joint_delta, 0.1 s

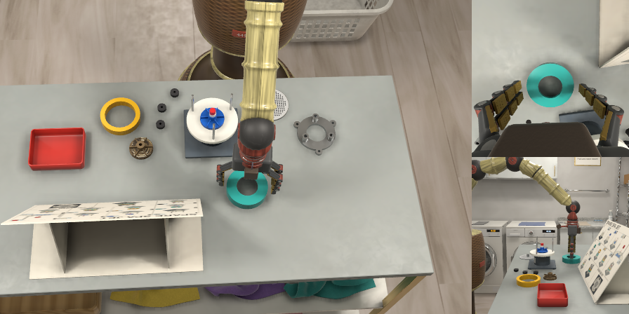R joints -7 40 27 65 0 47 2, 730 86 42, 0 0 -100, 9 -100 0, 121. Torso joints 260. Base. Camera 1419 79 1522, -46 -2 -89, -14 99 5

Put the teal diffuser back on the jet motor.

R500505503499500492500500
